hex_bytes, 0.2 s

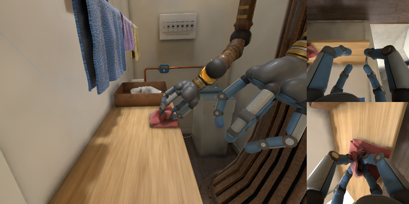R 41 299 632, -74 67 1, 47 53 -71, 18, tips 0 -21 177, 14 1 173, 2 16 174, -17 -1 175. L 181 199 299, -53 85 1, 59 37 -71, 55, tips 0 38 179, 38 0 179, 0 -38 179, -38 0 179. Base. Camera 1202, -1 36 93, 100 3 0

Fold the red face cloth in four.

7E47E1819800800800FC3800800800800800800800800800800800800800800800800800800B71800800800800800800800800800800800800800800800
